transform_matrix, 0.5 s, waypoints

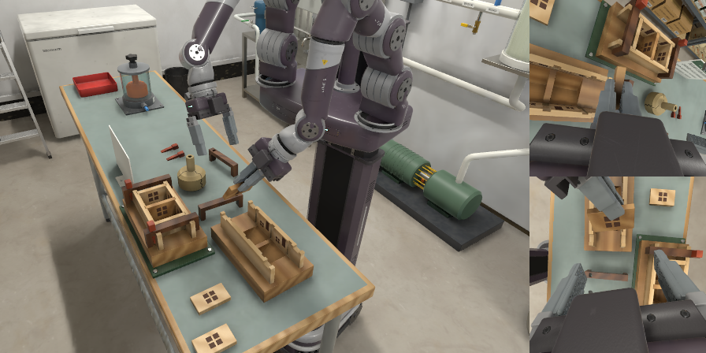R 434 -44 269, 10 46 -88, 99 -1 11, 94. L 446 57 209, 47 -48 -74, -12 -87 48, 11. Base. Camera 982 615 782, -60 -55 -58, -69 72 3
right matrix: -0.041 0.994 0.099 0.434 0.889 -0.009 0.458 -0.044 0.456 0.106 -0.884 0.269; gripper: 0.094
left matrix: 0.875 -0.118 0.469 0.446 0.140 -0.867 -0.477 0.057 0.463 0.483 -0.743 0.209; gripper: 0.011
base: 0.000 0.000 0.000

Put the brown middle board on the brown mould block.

right matrix: -0.042 0.995 0.096 0.434 0.889 -0.007 0.457 -0.044 0.455 0.104 -0.884 0.270
left matrix: 0.893 -0.194 0.407 0.451 -0.051 -0.940 -0.337 0.128 0.448 0.280 -0.849 0.160; gripper: 0.000
